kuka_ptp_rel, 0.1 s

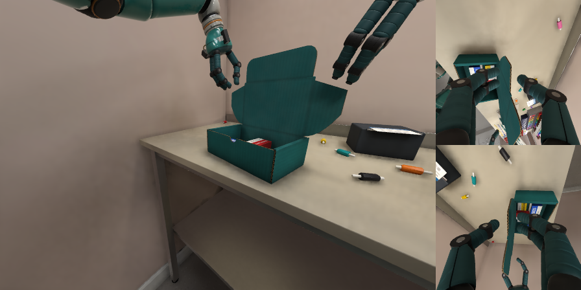R joints 119 65 -80 107 95 -68 -80, 538 -78 204, 36 27 -89, -84 51 -18, 30, tips 0 -24 145, 12 23 146, -12 23 146. L joints 106 42 -43 38 -97 97 -10, 687 188 205, 15 -33 -93, 85 -45 29, 29, tips 0 24 145, 12 -23 146, -12 -23 147. Torso joints 440. Base. Head 22 19. Camera 191 35 161, 88 35 -32, 37 -93 0

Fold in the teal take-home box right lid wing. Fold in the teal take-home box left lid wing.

R: PTP_REL {A1 0.04, A2 -0.07, A3 -0.02, A4 -0.01, A5 -0.02, A6 -0.02, A7 0.06}
L: PTP_REL {A1 0.19, A2 -0.20, A3 0.09, A4 -0.71, A5 0.17, A6 0.09, A7 -0.49}
L: GRIP(29.8)
